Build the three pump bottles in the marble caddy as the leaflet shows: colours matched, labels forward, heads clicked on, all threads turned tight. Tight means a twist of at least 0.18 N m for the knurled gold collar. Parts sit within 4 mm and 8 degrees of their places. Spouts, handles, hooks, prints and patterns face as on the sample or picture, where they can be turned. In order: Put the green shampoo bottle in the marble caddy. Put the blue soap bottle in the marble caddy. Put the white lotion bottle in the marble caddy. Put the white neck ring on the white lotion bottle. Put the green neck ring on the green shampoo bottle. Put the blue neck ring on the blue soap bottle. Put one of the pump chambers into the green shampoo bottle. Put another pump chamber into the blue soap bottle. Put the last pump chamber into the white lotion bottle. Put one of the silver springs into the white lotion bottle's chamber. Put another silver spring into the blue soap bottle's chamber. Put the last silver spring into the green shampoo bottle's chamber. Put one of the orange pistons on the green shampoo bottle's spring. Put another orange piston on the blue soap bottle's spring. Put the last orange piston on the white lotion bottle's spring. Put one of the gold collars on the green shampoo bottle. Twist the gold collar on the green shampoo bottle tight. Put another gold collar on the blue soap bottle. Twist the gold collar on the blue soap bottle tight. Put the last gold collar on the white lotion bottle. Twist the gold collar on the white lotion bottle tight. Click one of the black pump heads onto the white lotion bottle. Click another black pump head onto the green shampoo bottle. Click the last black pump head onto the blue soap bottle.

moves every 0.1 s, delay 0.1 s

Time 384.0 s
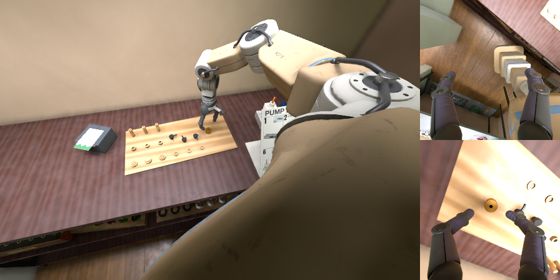C553 R501647385500600499430499428059t500462646i500538646e535544356 L386544231500600500567500574126t500575646i500426647e408477181 E452553

R501506499501500500500
hold
hold
hold
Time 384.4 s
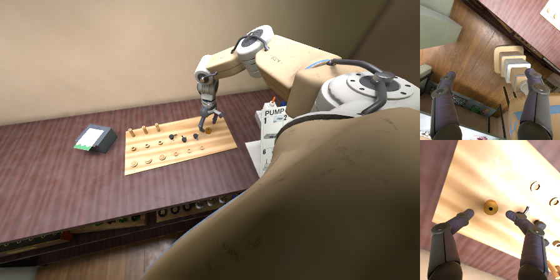C553 R500650386500600500430500428059t500462646i500538646e534547356 L386544231500600500567500574126t500575646i500426647e408477181 E452553

hold
hold
hold
R501498499
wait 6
R500503499t500505500i500495500
R499508498
R499512498t500505500i500495500
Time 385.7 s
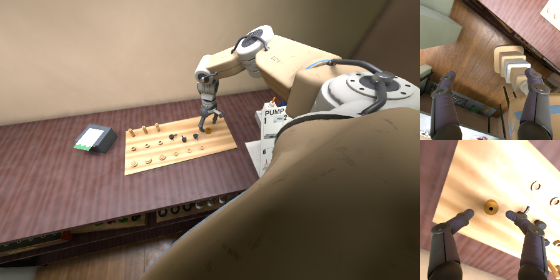C553 R500651386500600500430500428058t500462646i500537646e533548356 L386544231500600500567500574126t500575646i500426647e408477181 E452553

R500512499t500505500i500495500
R501510499t500505500i500495500
R501507499t500505500i500495500
R501503498t500505500i500495500
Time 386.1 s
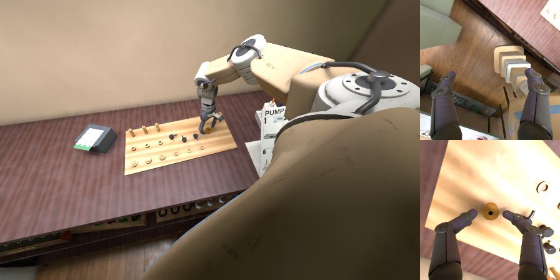C553 R500656386500600500430500428045t500469646i500531647e531552354 L386544231500600500567500574126t500575646i500426647e408477181 E452553

Rt500505500i500495500
Rt500505500i500495500
Rt500505500i500495500
Rt500505500i500495500
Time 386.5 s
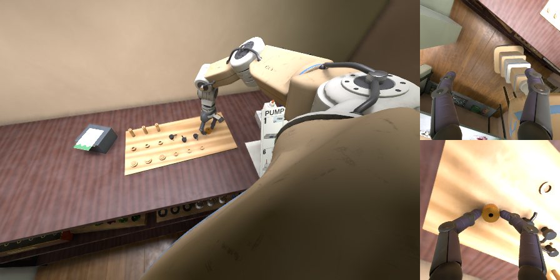C553 R500657386500600500430500428033t500475646i500525646e530553354 L386544231500600500567500574126t500575646i500426647e408477181 E452553

Rt500505500i500495500
Rt500504499i500493498
Rt500512495i500481493
Rt500519491i500470486
Rt500521491i500469486
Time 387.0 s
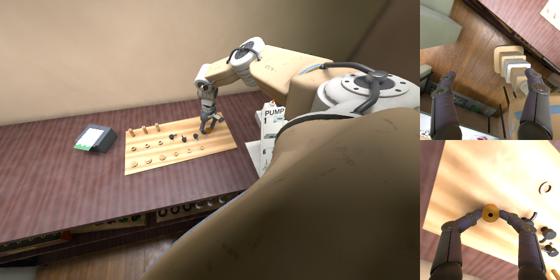C553 R500657386500600500430500428027t500479646i500523647e530553354 L386544231500600500567500574126t500575646i500426647e408477181 E452553

R500497498t500521491i500468486
R500489498
R502478499500499500500
R506464503500494500500
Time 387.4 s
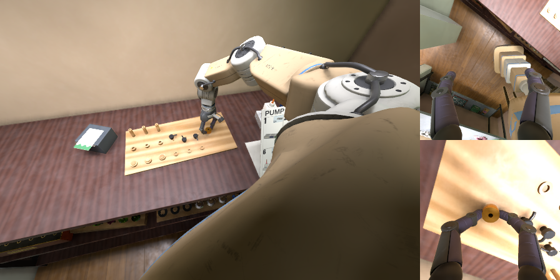C553 R500656386500600500430500428025t500480645i500522646e531551354 L386544231500600500567500574126t500575646i500426647e408477181 E452553

R512453507500487500500e515466508
R522450513500472500500e520465507
R531453518500459500500e523474505
R537462521499454500500e521484502 Le499500503
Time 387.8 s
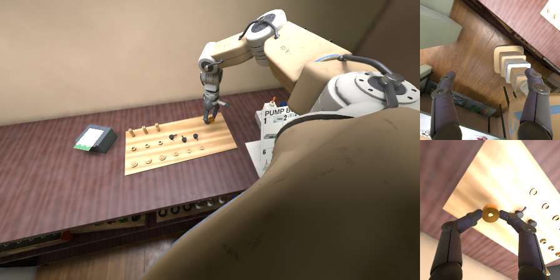C553 R505638390500600500449500414025t500480645i500522646e540538358 L386544231500600500567500574126t500575646i500426647e408477181 E452553

R541468522499452499500e519486500
R545473520500451499500e520490499 Le501502504
R549474518500450500500e521491500
R552479514501451500500e522492497
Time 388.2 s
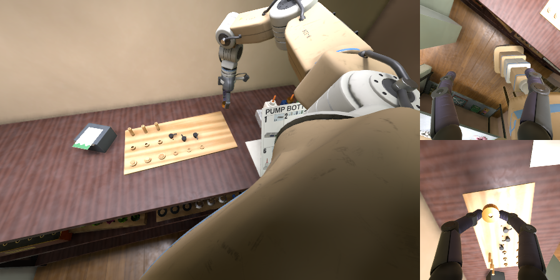C553 R523623399500600499517499401025t500480645i500522646e551530358 L386543231500600500567500574126t500575646i500426647e409476181 E452553

R554483510501450499500e523495497
R553482507501451499500e522496496
R555483504500451499500
R554485499500453499500
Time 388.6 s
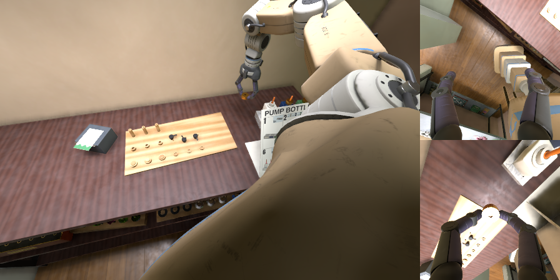C553 R546616405499600500579500439025t500480645i500522646e563529356 L385544231500600500567500574126t500575646i500426647e408477181 E452553

R554487495500456499500
R548494493501467500500
R538501492500480500500
R523506494500491499500
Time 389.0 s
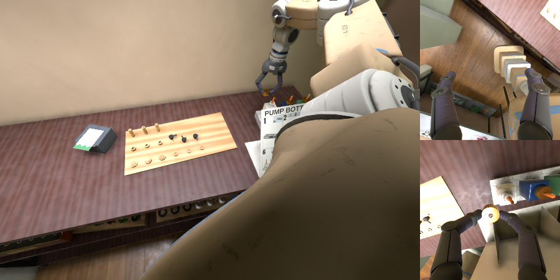C553 R568612404499600500600501495025t500480645i500522646e574527352 L385544231500600500567500574126t500575646i500426647e407477181 E452553

R509508496500497499500
R502505497
Re499505502
hold
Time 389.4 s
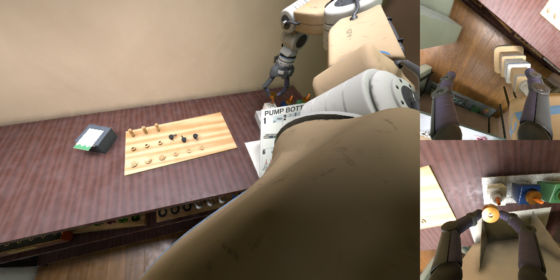C553 R574615402500600499600500503025t500480645i500522646e576529351 L385544231500600500567500574126t500575646i500426647e407477181 E452553

hold
hold
hold
hold
R499498498
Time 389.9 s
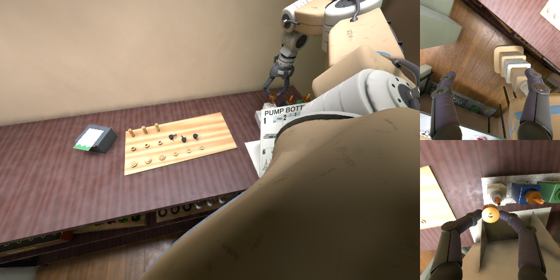C553 R574615403500600499600500503025t500480645i500522646e576530351 L385544231500600500567500574126t500575646i500426647e407477181 E452553

hold
R499498498
hold
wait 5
R501499499
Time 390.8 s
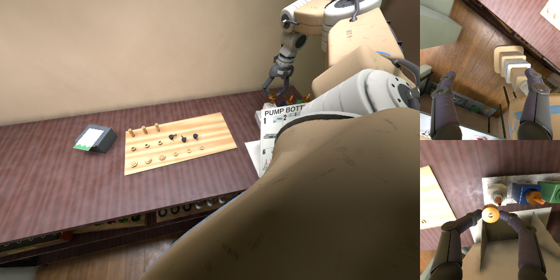C553 R574615403500600499600500503025t500480645i500522646e576530351 L385544231500600500567500574126t500575646i500426647e407477181 E452553

R503500500
R504500501
R504500501
R504500501501500500500
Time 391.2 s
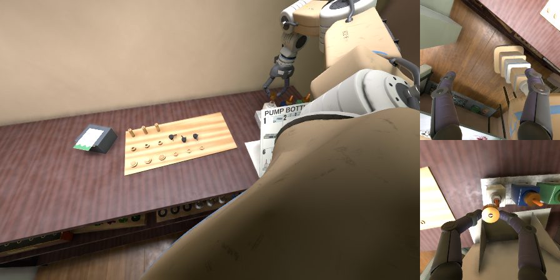C553 R575616404500600499600500503025t500480645i500522646e575530352 L385544231500600500567500574126t500575646i500426647e407477181 E452553

R504500501
R505501500
R504501500
R503501501
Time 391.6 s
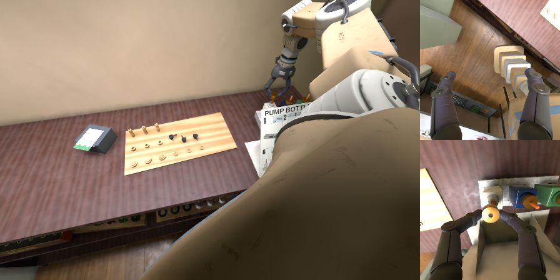C553 R577617405500600500600500503025t500480645i500522646e574531352 L385544231500600500567500574126t500575646i500426647e407477181 E452553

R503502501
R503503499
R502503499
R501503498
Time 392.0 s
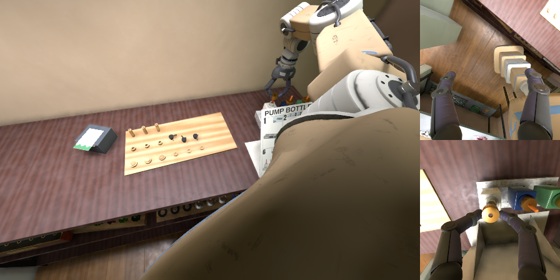C553 R578619406500600500600500503025t500480645i500522646e572532353 L385544231500600500567500574126t500575646i500426647e407477181 E452553

R500503498
R500503498
R500504498
R500504498
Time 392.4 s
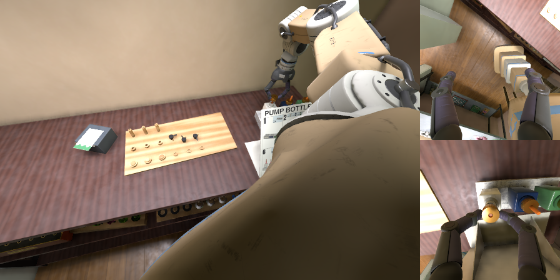C553 R579622406500600500600500503025t500480645i500522646e571534353 L385544231500600500567500574126t500575646i500426647e407477181 E452553

R500503498
R500503498
R500504498
R500504498
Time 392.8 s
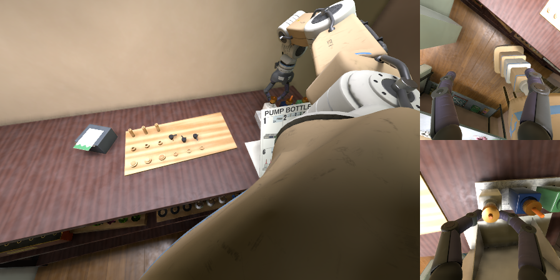C553 R579624406500600500600500503025t500480645i500522646e571535354 L385544231500600500567500574126t500575646i500426647e407477181 E452553

R500503497
R500502497
hold
hold
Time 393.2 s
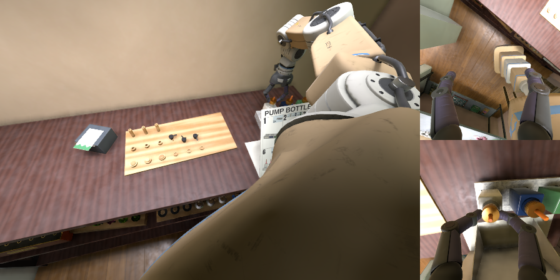C553 R579626406500600500600500503025t500480645i500522646e571536354 L385544231500600500567500574126t500575646i500426647e407477181 E452553

hold
R500498498500512500500
R500499498500534500500
R500499498500549500500
R500499498500553500500
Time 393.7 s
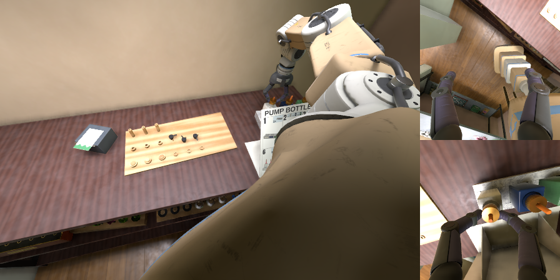C553 R579626406500600500598500480025t500480645i500522646e570537354 L385544231500600500567500574126t500575646i500426647e407477181 E452553

R500499498500555500500
R500499498500554500500
R500499498500555500500
R500499498500555500500
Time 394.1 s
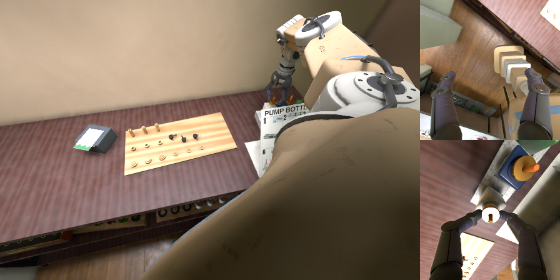C553 R579627406500600499554500416025t500480645i500522646e567540355 L385544231500600500567500574126t500575646i500426647e407477181 E452553

R500499497500554500500
R500499497500554499500
R500499498500553499500
R500499498500553500500
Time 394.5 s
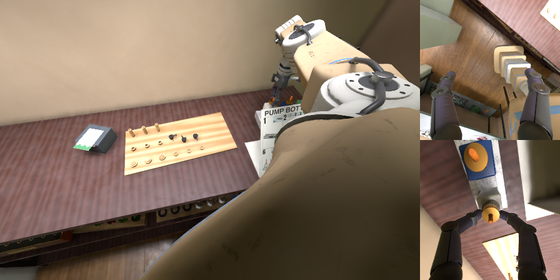C553 R579627406500600499475499403025t500480645i500522646e561545356 L385544231500600500567500574126t500575646i500426647e407477181 E452553

R500499497501554500500
R500499497500553500500
R500499497500554500500
R500499497500554500500
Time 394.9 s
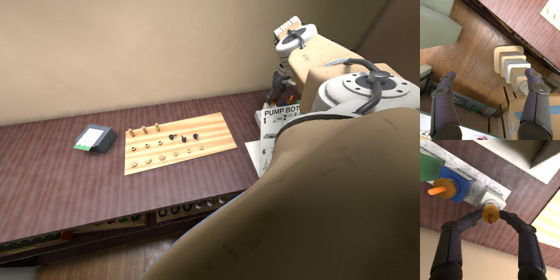C553 R579627406500600500413500451025t500480645i500522646e559546356 L385544232500600500567500574126t500575646i500426647e408477181 E452553

R499499497500555500500
R499499497500554500500
R499499497500554500500
R500499497500554500500
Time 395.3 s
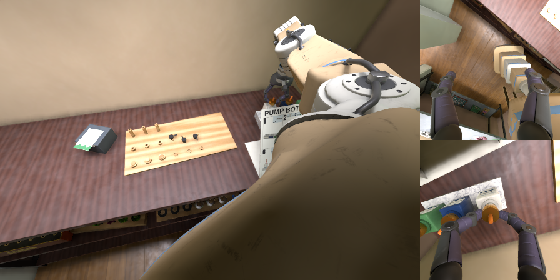C553 R579627406500600500404500529025t500480645i500522646e558547356 L385544232500600500567500574126t500575646i500426647e407477181 E452553

R500499498500554500500
R499499498500554500500
R499499498501553500500
R499499498501554500500
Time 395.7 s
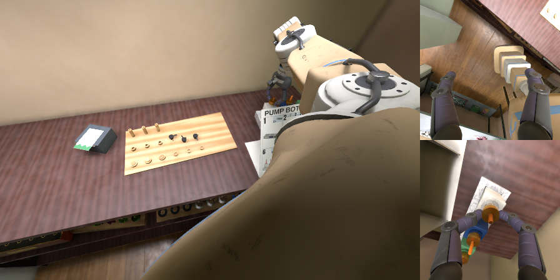C553 R579627406500600499456501590025t500480645i500522646e558547356 L385544232500600500567500574126t500575646i500426647e407477181 E452553

R499499498500554500500
R500499498500553500500
R500499498500554500500
R500498498500554500500
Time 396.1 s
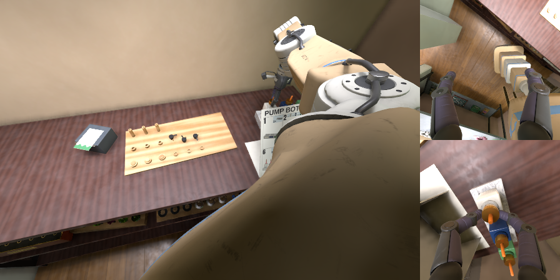C553 R579627406500600500535500594025t500480645i500522646e558547356 L385544232500600500567500574126t500575646i500426647e408477181 E452553

R499498498500542500500
R500499498501520500500
R500498498501506500500
hold
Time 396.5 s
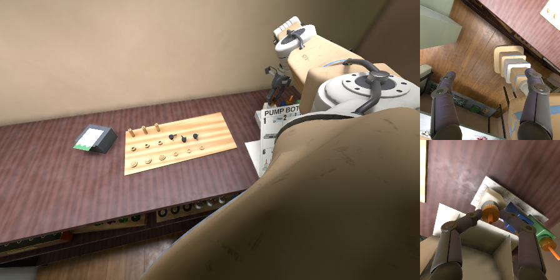C553 R579627406500600500580500560025t500480645i500522646e558547356 L385544232500600500567500574126t500575646i500426647e407477181 E452553

hold
R500499497500499500500t500515494i500476490
R499499497500494500500t500505499i500491498e505496500
R499498497500478500500t500499500i500501500
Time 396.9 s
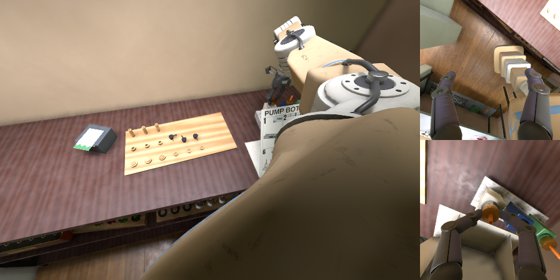C553 R579627406500600500581500559025t500480645i500522646e558547356 L385544231500600500567500574126t500575646i500426647e407477181 E452553

R500498498500461500500t500497500i500503500
R501499498500451500500t500496500i500505500e517490498
R500498498500450500500t500493500i500506500
R500498497500448500500i500504500
